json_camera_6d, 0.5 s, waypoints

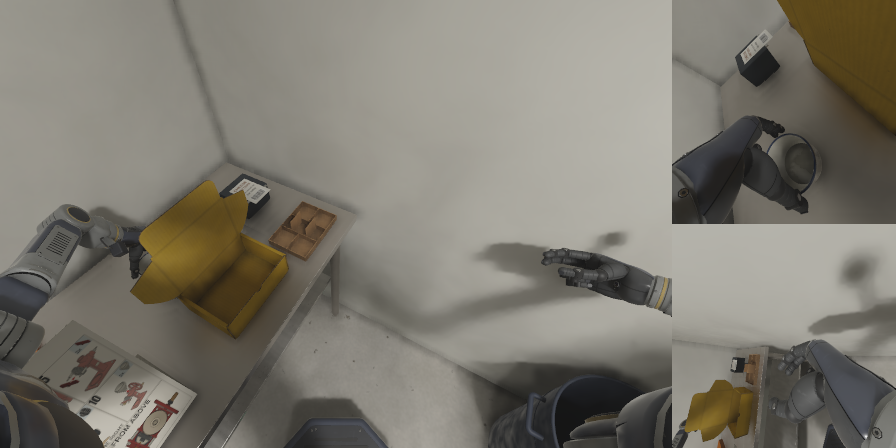R 448 82 579, -99 -5 15, 16 -30 94, 42, tips 15 18 124, 24 75 125, 6 76 125, -10 40 66, -21 39 59. L -503 102 798, -8 75 66, -48 55 -69, 96, tips 15 12 123, 24 -106 124, 6 -106 125, -10 -40 66, -22 -39 59. Base. Head 0 50. Camera 1559, 0 -64 -77
{"right": {"position": [0.448, 0.082, 0.579], "rotation": [0.005, -0.951, -0.308, 0.158, -0.303, 0.940], "gripper": 0.042, "thumb": [0.015, 0.018, 0.124], "index": [0.024, 0.075, 0.125], "middle": [0.006, 0.076, 0.125], "ring": [-0.010, 0.040, 0.066], "little": [-0.021, 0.039, 0.059]}, "left": {"position": [-0.503, 0.102, 0.798], "rotation": [0.873, 0.372, -0.314, -0.480, 0.546, -0.687], "gripper": 0.096, "thumb": [0.015, 0.012, 0.123], "index": [0.024, -0.106, 0.124], "middle": [0.006, -0.106, 0.125], "ring": [-0.010, -0.040, 0.066], "little": [-0.022, -0.039, 0.059]}, "base": [0.000, 0.000, 0.000], "head": [0.002, 0.871]}

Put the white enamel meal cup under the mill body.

{"right": {"position": [0.447, 0.082, 0.579], "rotation": [0.009, -0.950, -0.313, 0.162, -0.307, 0.938], "gripper": 0.043, "thumb": [0.014, 0.018, 0.124], "index": [0.024, 0.075, 0.125], "middle": [0.006, 0.076, 0.125], "ring": [-0.010, 0.041, 0.066], "little": [-0.021, 0.040, 0.059]}, "left": {"position": [-0.503, 0.105, 0.800], "rotation": [0.873, 0.375, -0.312, -0.480, 0.547, -0.686], "gripper": 0.080, "thumb": [0.015, -0.004, 0.124], "index": [0.024, -0.094, 0.125], "middle": [0.006, -0.094, 0.125], "ring": [-0.010, -0.041, 0.065], "little": [-0.021, -0.039, 0.059]}, "base": [0.000, 0.000, 0.000], "head": [0.002, 0.871]}
